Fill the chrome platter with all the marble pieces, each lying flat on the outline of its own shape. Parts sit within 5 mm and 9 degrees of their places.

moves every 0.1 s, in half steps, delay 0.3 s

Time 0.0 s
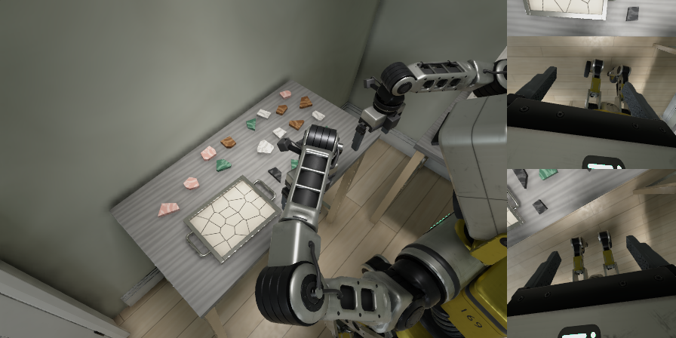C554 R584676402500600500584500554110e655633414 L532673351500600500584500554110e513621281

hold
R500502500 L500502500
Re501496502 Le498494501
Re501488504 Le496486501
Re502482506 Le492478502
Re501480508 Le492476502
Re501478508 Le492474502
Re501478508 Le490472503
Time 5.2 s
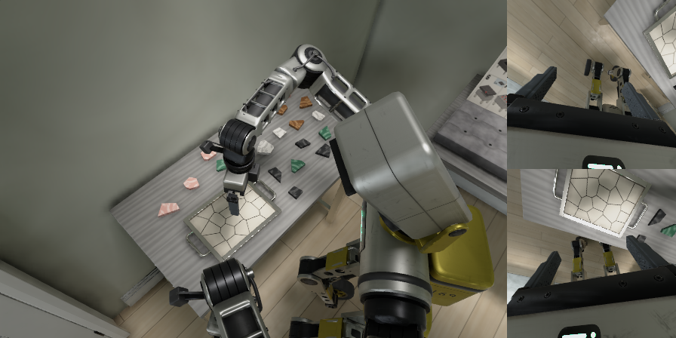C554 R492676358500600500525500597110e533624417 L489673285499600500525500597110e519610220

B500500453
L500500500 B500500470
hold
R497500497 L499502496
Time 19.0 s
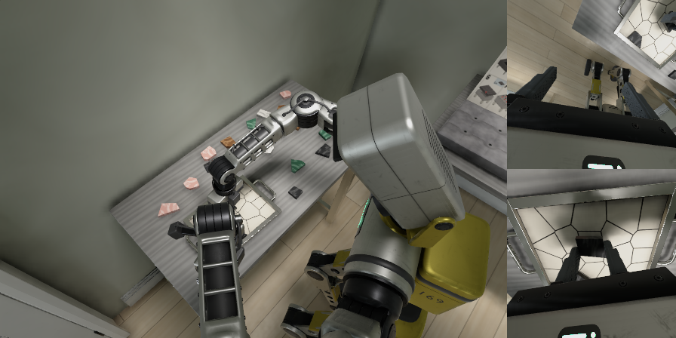C554 R479730374500600500562500578041e536657413 L484673308500600500546500589110e499610238

R501520502
R501518502
R500516500
R500510500
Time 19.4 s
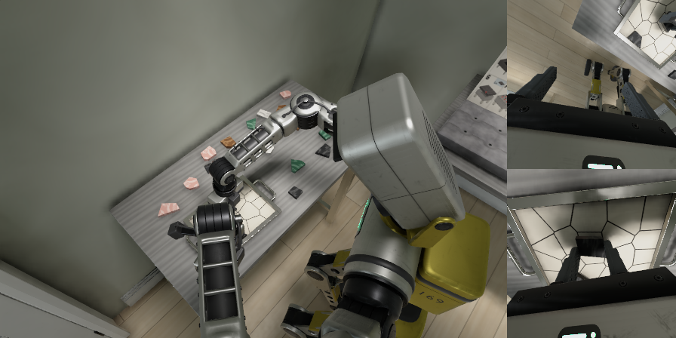C554 R479732374500600500563500578041e537658413 L484673308500600500546500589110e499610238

hold
hold
R500502500500500500510
R500502500500500500507
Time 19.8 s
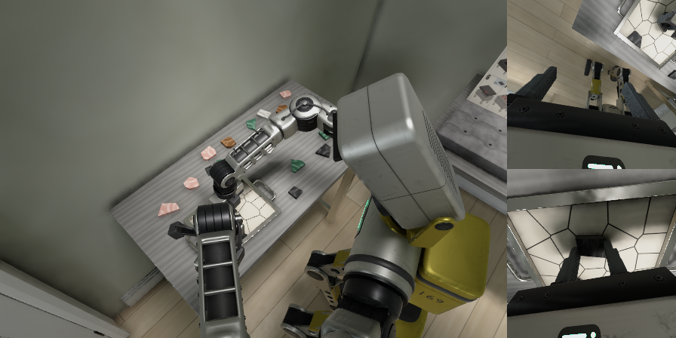C554 R479736374500600500563500578041e537660413 L484673308500600500546500589110e499610238

hold
hold
R500488500
R500466500
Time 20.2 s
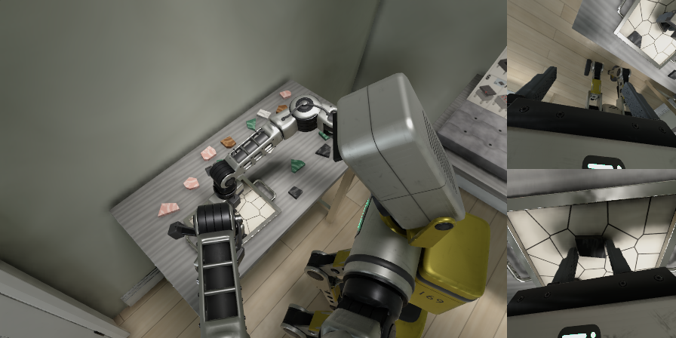C554 R479736374500600500563500578048e537660412 L484673308500600500546500589110e499610238

R511462515500508500519
R534480546502520499500e529476543
R553494573500530500500e554478569
R567500590500536500500e570484578
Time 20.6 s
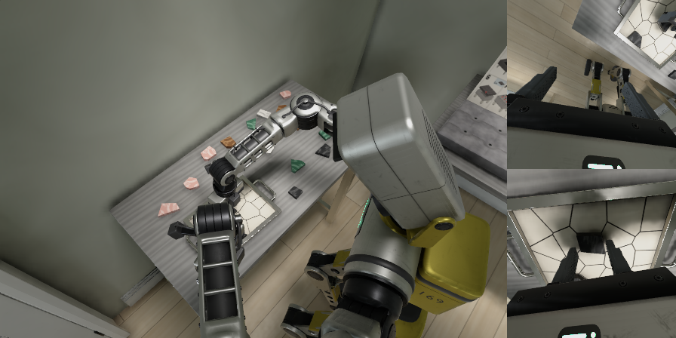C554 R479731374500600499563500577048e537659413 L484673308500600500546500589110e499610238

R573500596500536500500e580490579
R576502597500536500500e584494571
R576500597499536498500e594494562
R574498598500538500500e593492554
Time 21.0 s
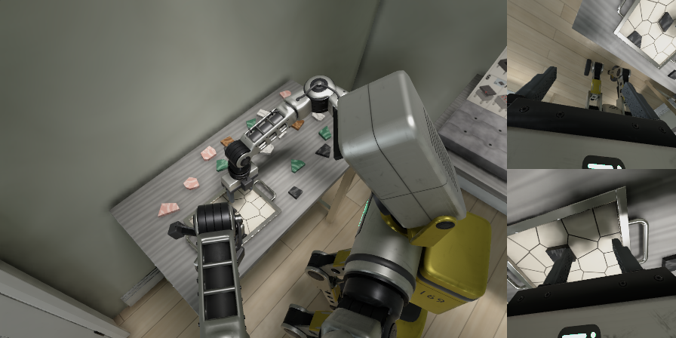C554 R491730390500600500579500561067e547655426 L484673308500600500546500589110e498610238

R574500598500538500500e595496545
R574502598499536498500e596496536
R574502598499536498500e598496529
R574500598502536499500
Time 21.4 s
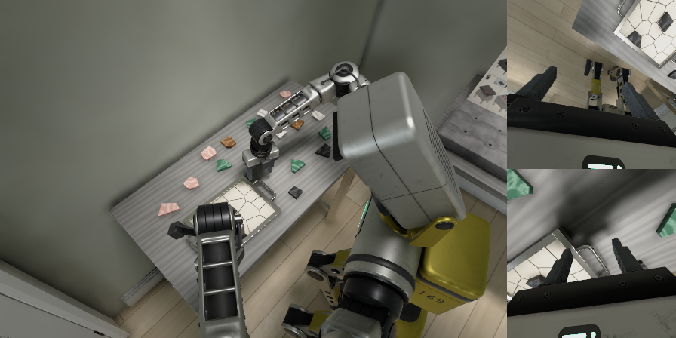C554 R507730410499600500593501537067e567653439 L484673308500600500546500589110e499610238

R573498596502536499500
R574500598499536498500
R574500598499536498500
R574500598502536499500
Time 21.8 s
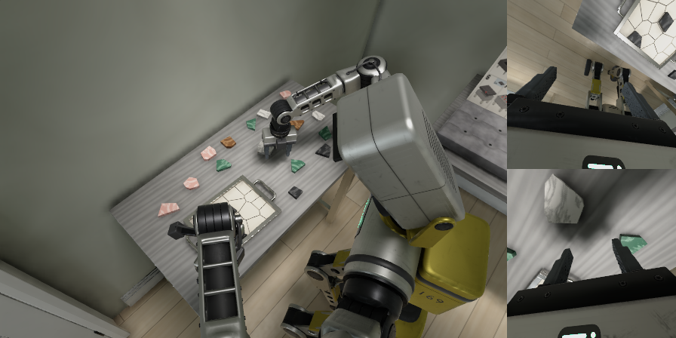C554 R523730431499600500599501512067e588652446 L484673308500600500546500589110e499610238

R574500598502536499500
R574502598500538500500
R576502597500538500500e550500492
R574500598500536500500e542498493
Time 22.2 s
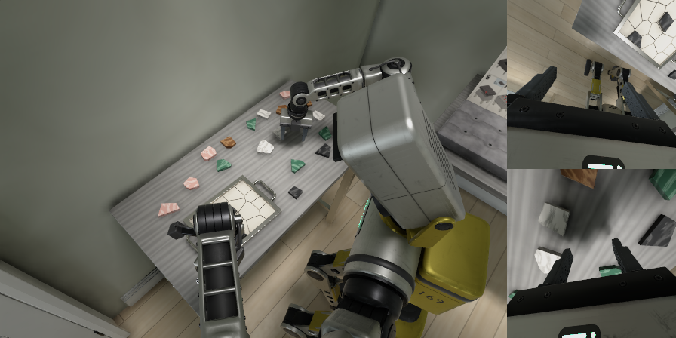C554 R539730452500600500599500485067e606654446 L484673308500600500546500589110e499610238

R571500595502536499500e530500494
R567504588502534499500e520502496
R558506574500532500500
R544510557500530500500
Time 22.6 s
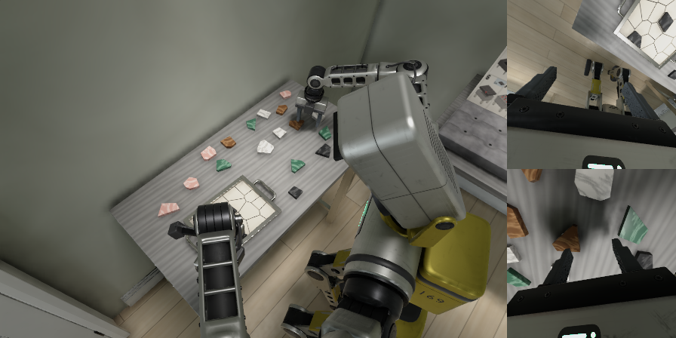C554 R556730472500600500591500458067e618654444 L484673308500600500546500589110e499610238

R526510536502522499500
R509506516502512499500
R501500504
hold
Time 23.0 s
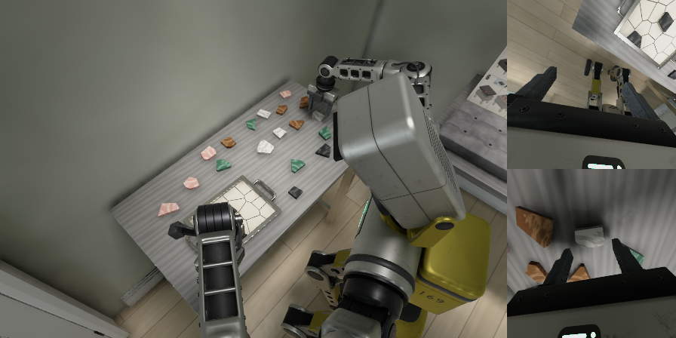C554 R567732486500600500579500439067e621655443 L484673308500600500546500589110e499610238

hold
R498516501
R498530501
R498532501
R500524500
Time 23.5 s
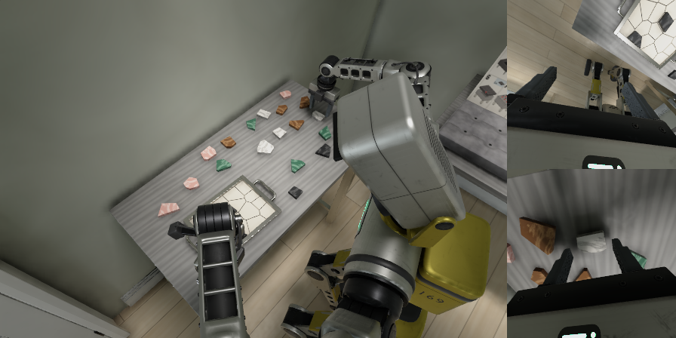C554 R567732487500600500577500436067e620655443 L484673308500600500546500589110e499610238

hold
R500504500500500500460
R498502501500500500460
R500502500500500500460
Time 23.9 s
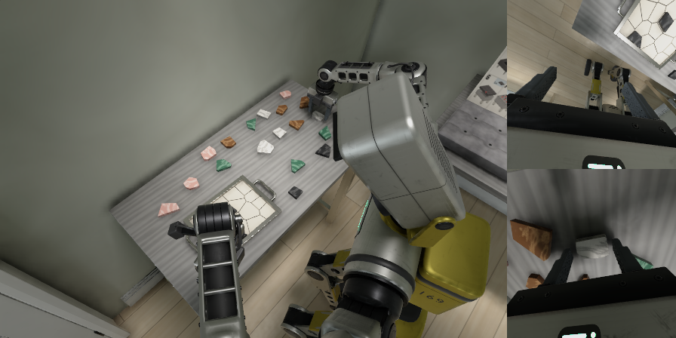C554 R567738488500600500577500436067e618656444 L484673308500600500546500589110e499610238

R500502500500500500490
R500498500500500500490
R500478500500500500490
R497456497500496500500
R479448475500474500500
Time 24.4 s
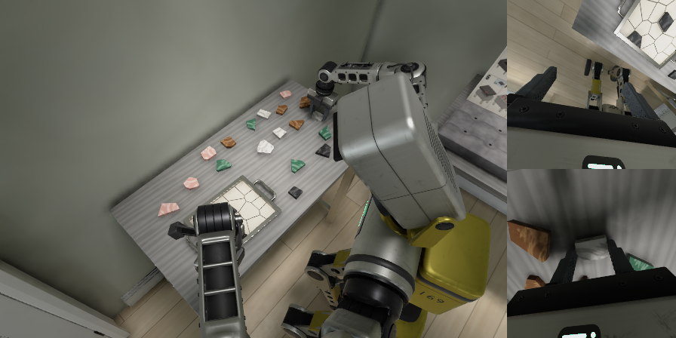C554 R567738487500600500577500436052e618656444 L484673308500600500546500589110e499610238

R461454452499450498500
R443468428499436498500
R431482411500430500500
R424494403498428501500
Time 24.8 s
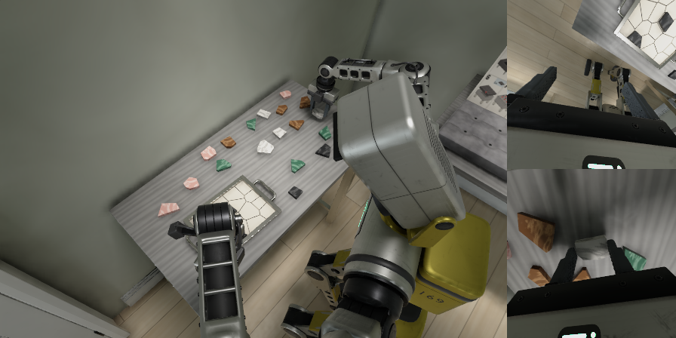C554 R566731486500600500582500442052e620655443 L484673308500600500546500589110e499610238

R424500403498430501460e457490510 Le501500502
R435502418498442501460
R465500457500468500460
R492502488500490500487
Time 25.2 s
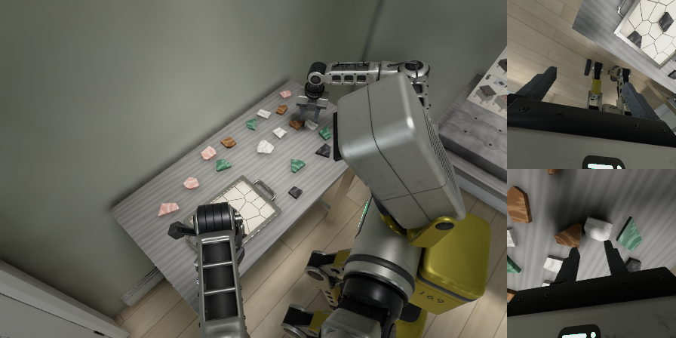C554 R552726468500600501599500488042e617654444 L484673308500600500546500589110e499610238

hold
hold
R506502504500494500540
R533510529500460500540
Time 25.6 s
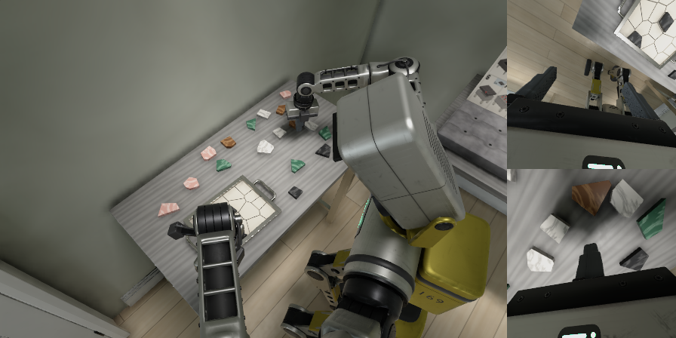C554 R543727457500600501599500516000e611653445 L484673308500600500546500589110e499610238

R563520557500422500540
R575524568500406500522
R567522562500408500500
R540512539500438500500
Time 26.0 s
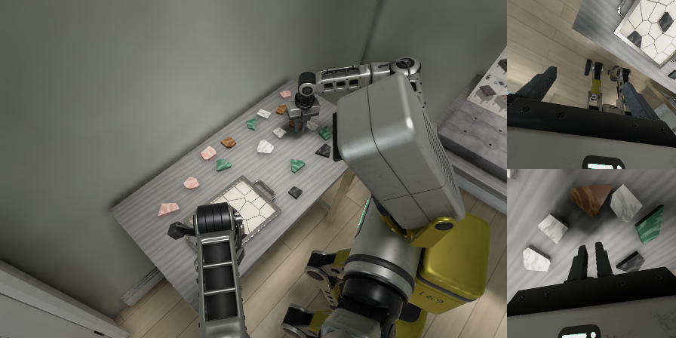C554 R546728460500600501596500527030e614653445 L484673308500600500546500589110e499610238

R515504514500474500500
hold
hold
R500516500499500498500
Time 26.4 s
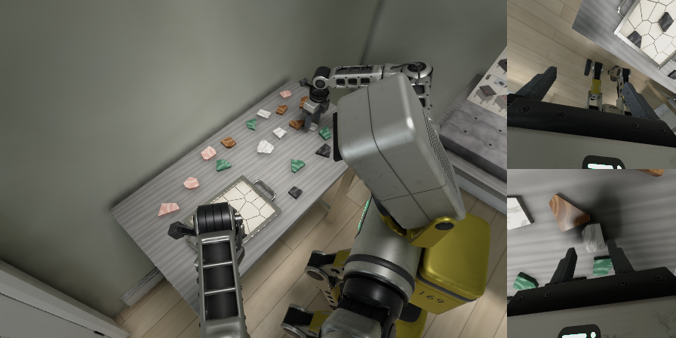C554 R559732472500600500564500577052e622655443 L484673308500600500546500589110e499610238

R500530500499498498500
R501532497
R499522498
R500512500
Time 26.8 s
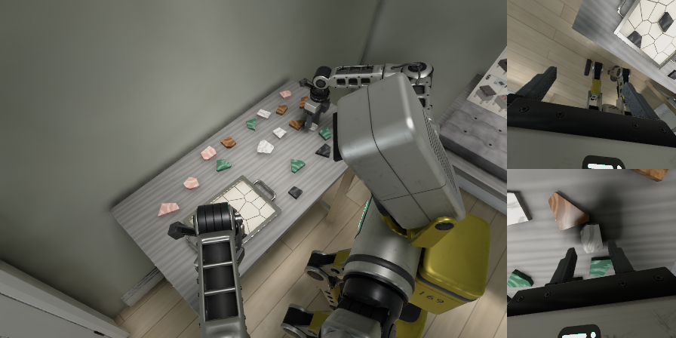C554 R559733472500600500562500578052e621655443 L484673308500600500546500589110e499610238

R500506500500500500460
R500502500500500500460
R500500500500500500460
R500500500500500500490
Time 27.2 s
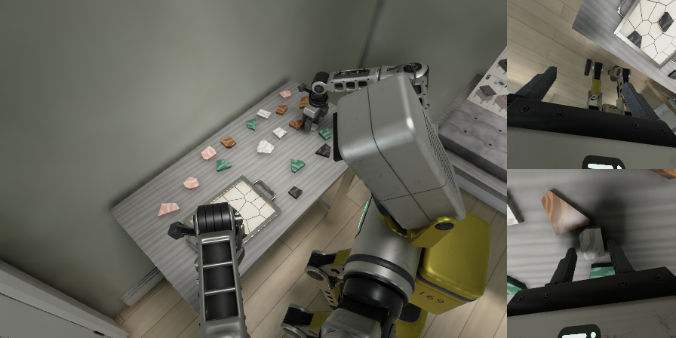C554 R559738472500600500562500579052e619656444 L484673308500600500546500589110e499610238

R500494500500500500490
R500464500500500500490
R496436495500496500500
R476442470500470500500
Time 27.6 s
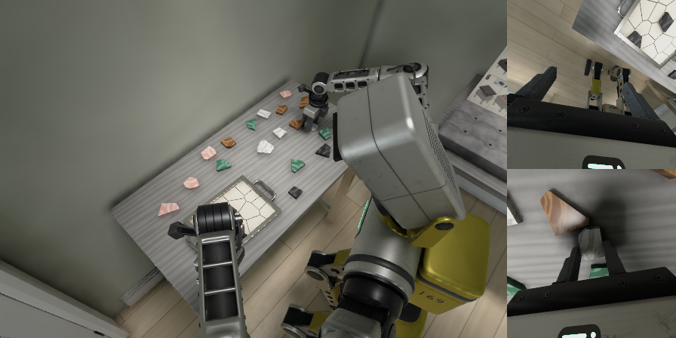C554 R559738472501600500562500579038e619656444 L484673308500600500546500589110e499610238

R452466442500442500500
R430486420500424500500e459490511 Le500500500
R420494408500418500500e441488513
R416498403500416500500e428490513
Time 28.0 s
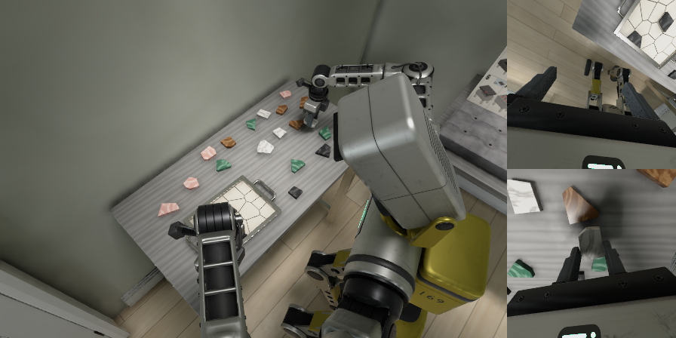C554 R556728468500600500550500587038e622655443 L484673308500600500546500589110e499610238

R415500401500418500500e422494511
R415500401498418501500e411494506
R417500401498418501500e405490499
R415500401500418500500
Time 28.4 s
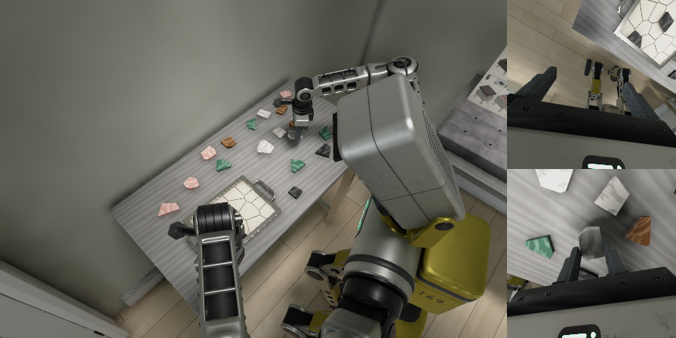C554 R539727449501600501492499600038e610653446 L484673308500600500546500589110e499610238

R416498403501418502500
R416498403498418501500
R416500403498418501500
R415500401500418500500e393498457
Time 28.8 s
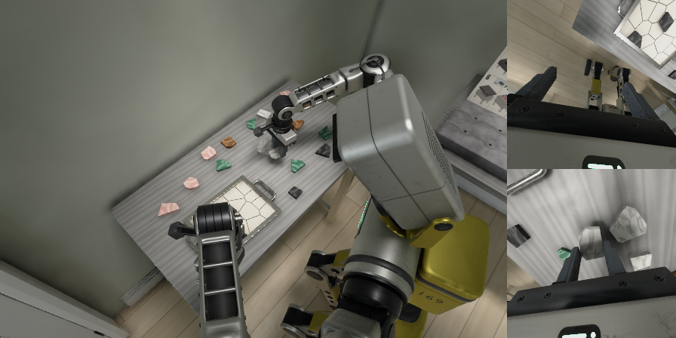C554 R521727428501600501436500577038e590651446 L484673308500600500546500589110e499611238

R415500401501418502500 Le498496501
R416498403501418502500
R417498401498418501500
R418502403498416501500
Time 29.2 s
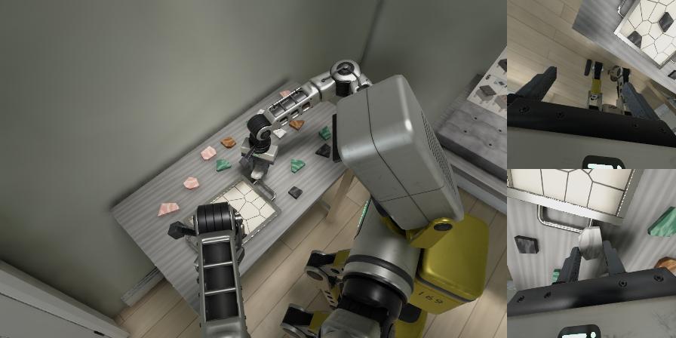C554 R503727407501600501404500527038e567652439 L484673308500600500546500589110e499611238

R416500403499416503500
R422502410501420502500
R429506418501422502500
R443514436501428502500
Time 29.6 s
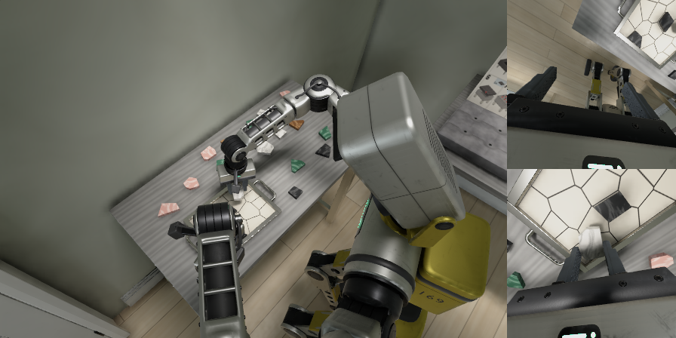C554 R484727387500600500406500467038e546653425 L484673308500600500546500589110e499610238

R460518456500438500500e473514442
R478512478500462500500
hold
hold
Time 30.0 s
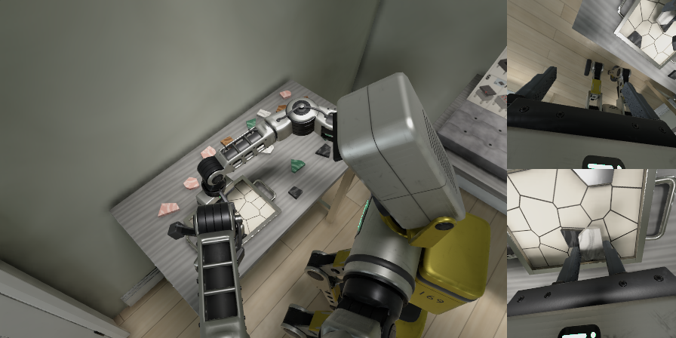C554 R471729371500600500437500422038e533658407 L484673308500600500546500589110e499610238

hold
hold
hold
R500504500500498500500
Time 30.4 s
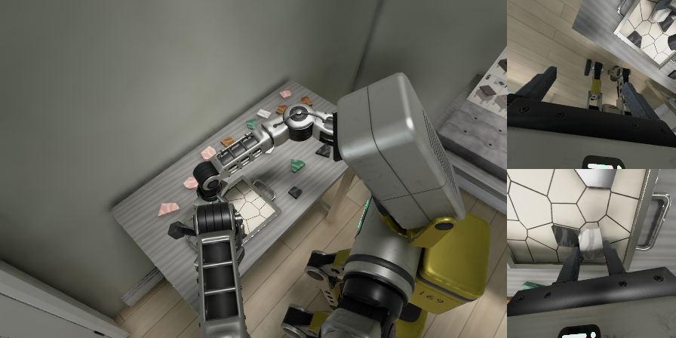C554 R469730369500600500446500416038e531659402 L484673308500600500546500589110e499610238

R500510500
R500516500
R500518500
R502516499
R500510500
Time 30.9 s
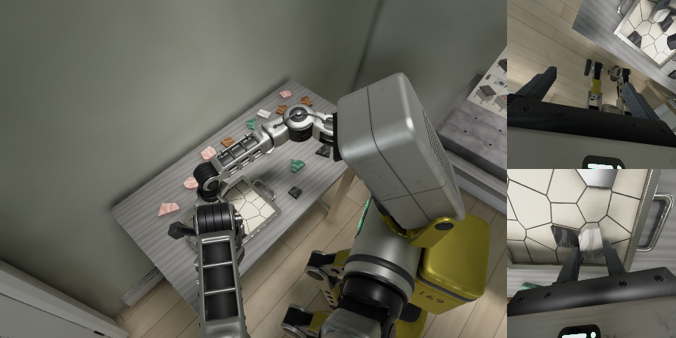C554 R469731369500600500447500415038e531659402 L484673308500600500546500589110e499610238

R501504502
hold
R500500500
hold
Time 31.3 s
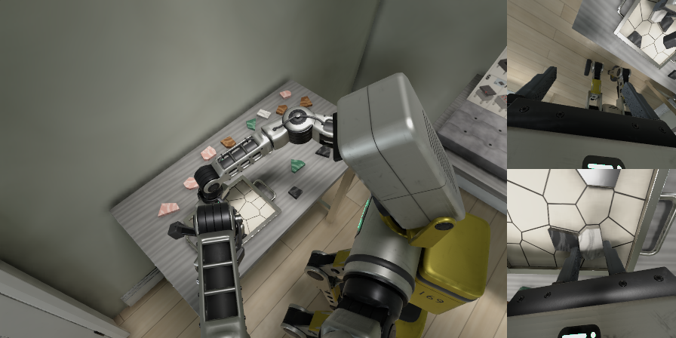C554 R469734369500600500447500415038e531661402 L484673308500600500546500589110e499610238

R500500500500500500510
R500500500500500500507
R500496500
R500478500
R503462503500506500521
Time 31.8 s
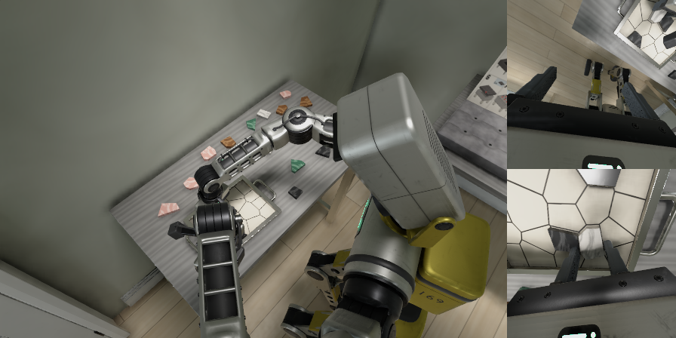C554 R469734369500600500447500415048e531661402 L484673308500600500546500589110e499610238

R520472517500538500500
R542492533500574500500e526482555
R557502545500598500500e539480569
R565502550500606500500e544480570
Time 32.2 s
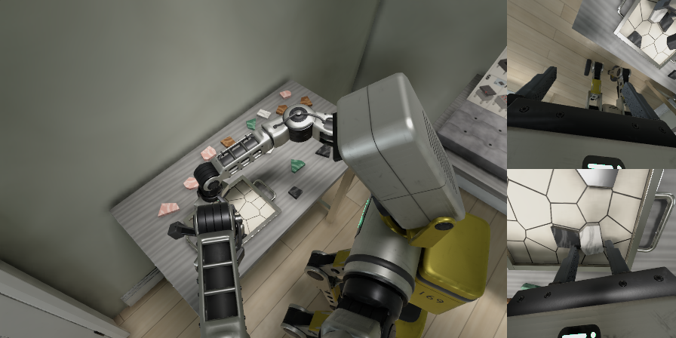C554 R469730369500600500445500416049e531659403 L484673308500600500546500589110e499610238

R567504552500608500500
R568502554500608500500
R567504552499608498500
R567502552499608498500e556490555
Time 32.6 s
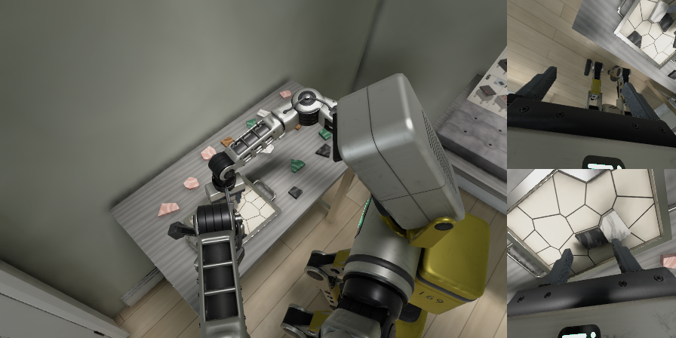C554 R480729377499600500406499465066e539656416 L484673308500600500546500589110e499610238

R567502552499608498500e560484550
R568500554500608500500
R568500554500608500500
R567500552499608498500
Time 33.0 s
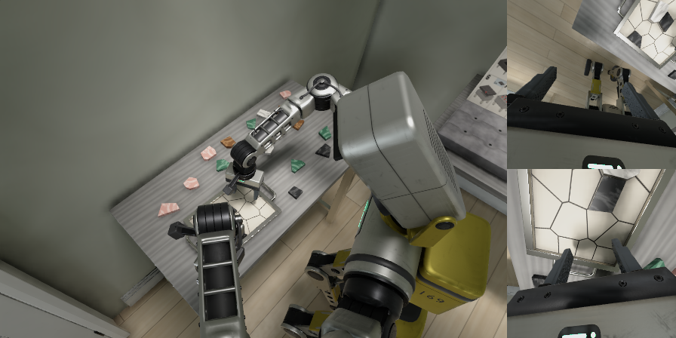C554 R495730388499600500409499542066e551654429 L484673308500600500546500589110e499610238

R567502552499608498500e570496534
R567502552499608498500
R567500552500608500500
R567498552500606500500
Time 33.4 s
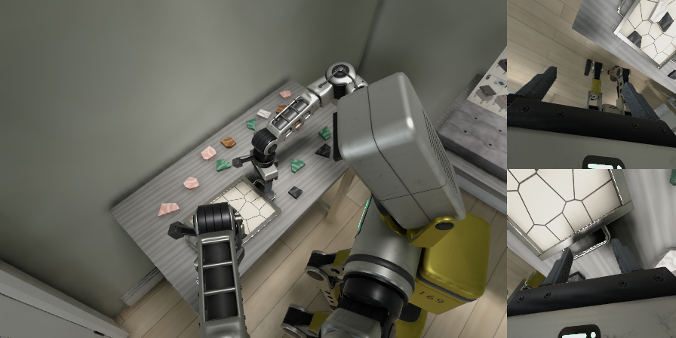C554 R509730400500600500466500594066e566653439 L484673308500600500546500589110e499610238

R567500552499606498500e581500518
R565502552499606498500
R562504549500606500500
R559506544500602500500
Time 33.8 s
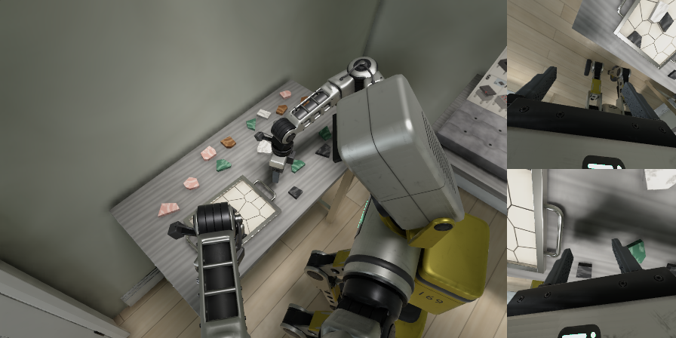C554 R524730410500600500542500591066e583653445 L484673308500600500546500589110e499611238

R545508536500592500500
R531510525499580498500
R516508511499550498500
R506502504
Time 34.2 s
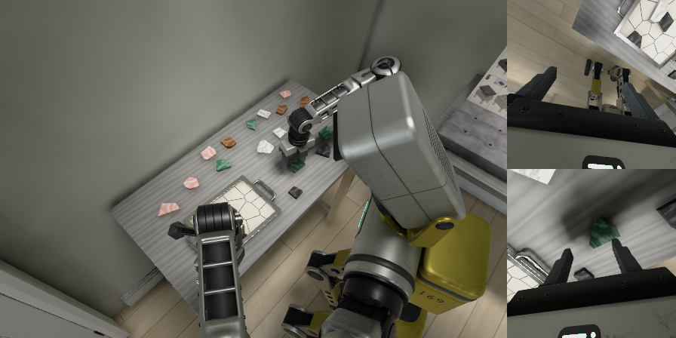C554 R537730421500600500593500536066e601654447 L484673308500600500546500589110e499610238

R500500500
hold
R500502500
R500516500
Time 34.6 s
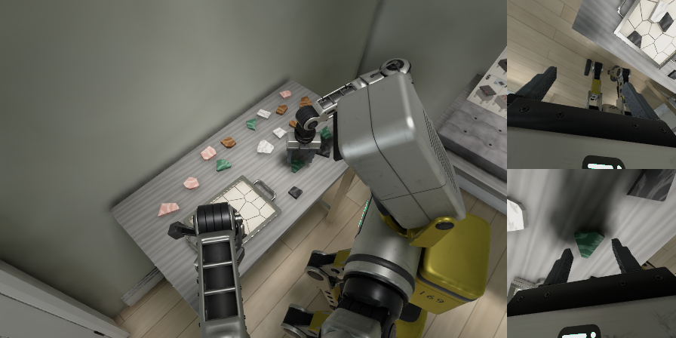C554 R542732424500600499600500498066e607655446 L484673308500600500546500589110e499610238

R498530501e488502502
R498532501e484500501
R498522501e492502501
R500512500
R500506500503498501460
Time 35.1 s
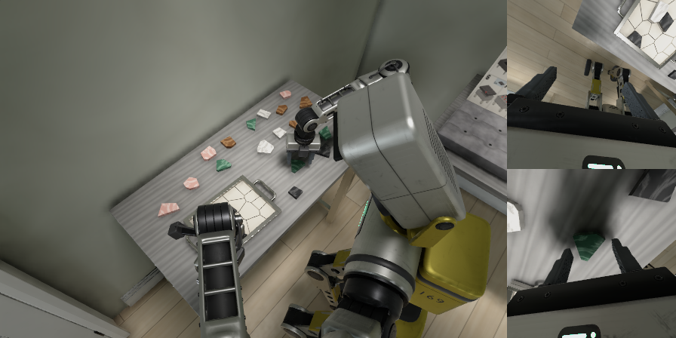C554 R542735424500600499600500499066e605655446 L484673308500600500546500589110e499610238

R500502500503498501460
R502500499500500500460
R502500499499502498490
R500496500500500500490
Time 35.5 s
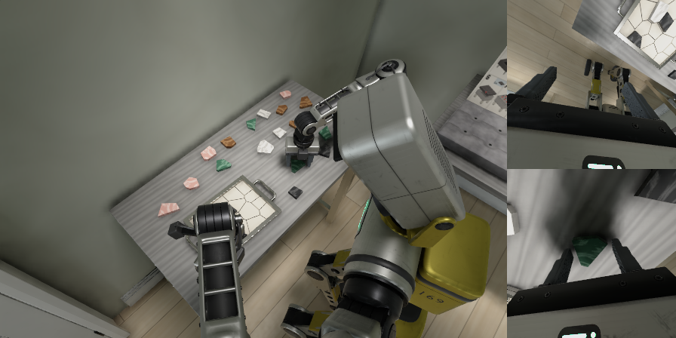C554 R541738424500600500600500499059e604656446 L484673308500600500546500589110e499610238

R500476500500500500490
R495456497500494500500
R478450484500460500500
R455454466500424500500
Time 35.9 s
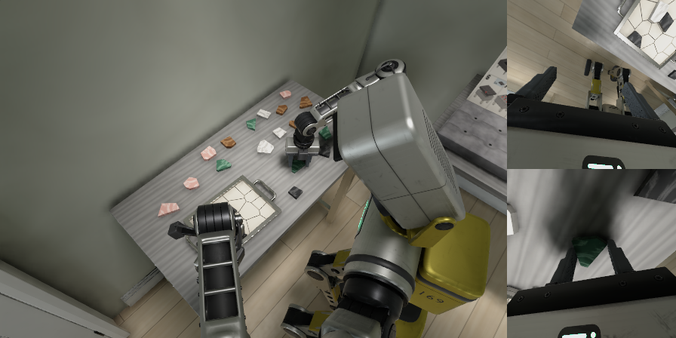C554 R542738424500600500600500499052e604656446 L484673308500600500546500589110e499610238

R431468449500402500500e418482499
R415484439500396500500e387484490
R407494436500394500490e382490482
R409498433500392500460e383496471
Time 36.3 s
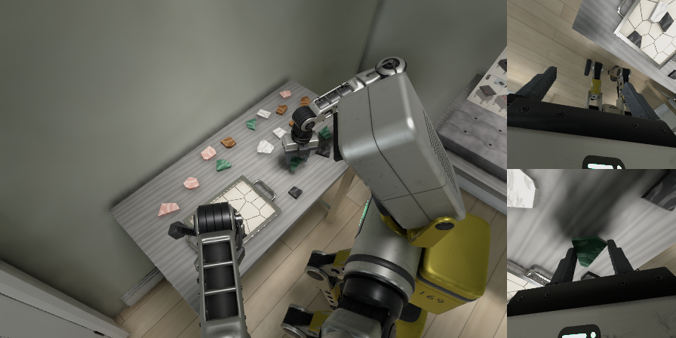C554 R537729421500600500596500527052e601653447 L484673308500600500546500589110e499610238

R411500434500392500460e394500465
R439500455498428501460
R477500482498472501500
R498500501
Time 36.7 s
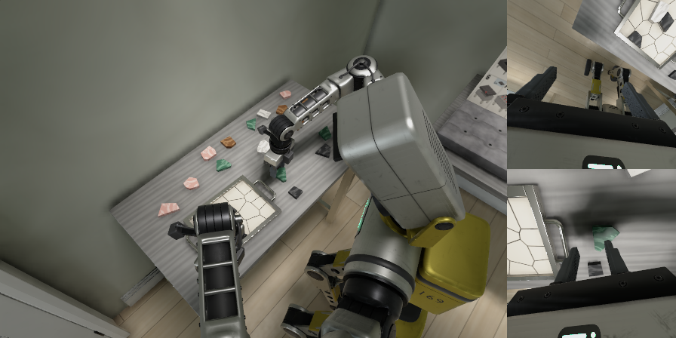C554 R518727407500600501550499587042e577651443 L484674308500600500546500589110e499610238

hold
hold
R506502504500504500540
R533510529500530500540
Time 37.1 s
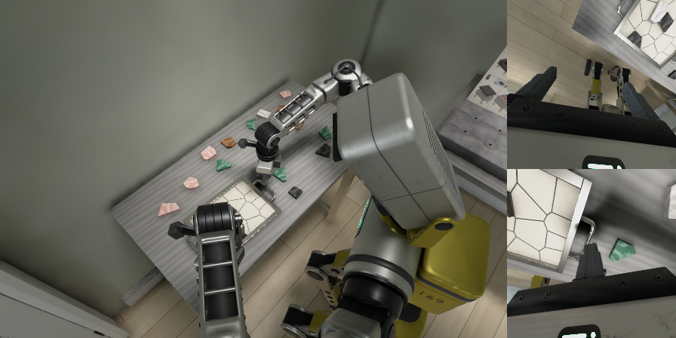C554 R510727402500600500520500598000e568651440 L484673308500600500546500589110e499610238

R562520554500558500540
R571524563500570500525
R564522555500564500500
R538512534500540500500
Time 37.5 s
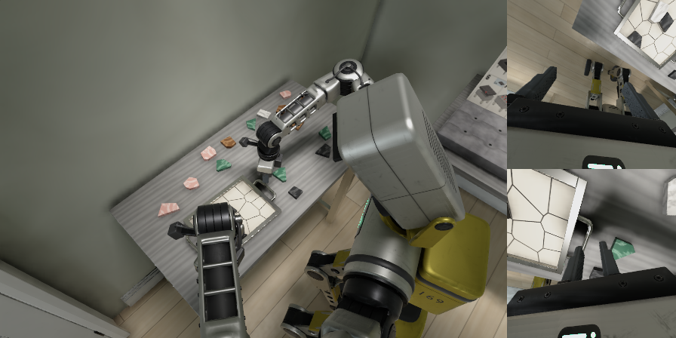C554 R513727404500600500528500596040e571652441 L484673308500600500546500589110e499610238

hold
R500500500
hold
R500504500
